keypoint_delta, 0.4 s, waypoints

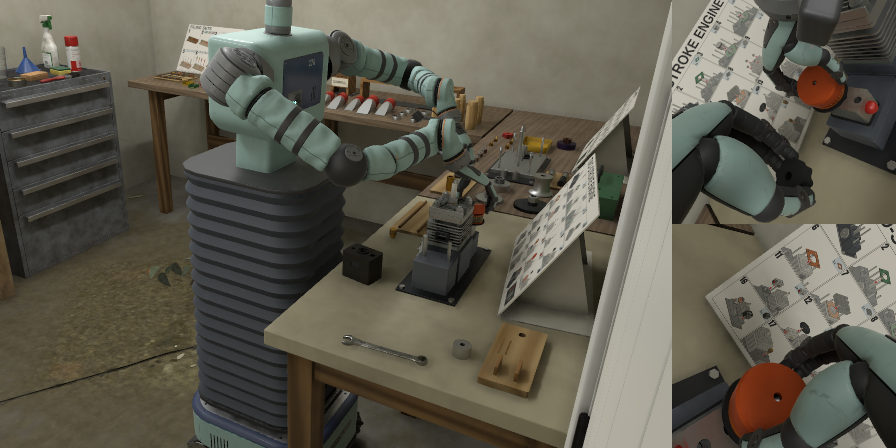R 355 559 1378, -1 100 -3, 99 1 -12, 54, tips 13 5 104, 18 71 105, 3 72 105. L 332 503 1512, 0 100 0, -61 0 79, 23, tips 12 -22 105, 18 -57 105, 3 -58 105. Base. Camera 694, 1 41 91, 100 -3 0

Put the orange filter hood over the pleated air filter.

R501498490512498520482500516t501514499i500491499m500496500 L500500500509500488491500511t501488497i500508498m500503499 B500500500
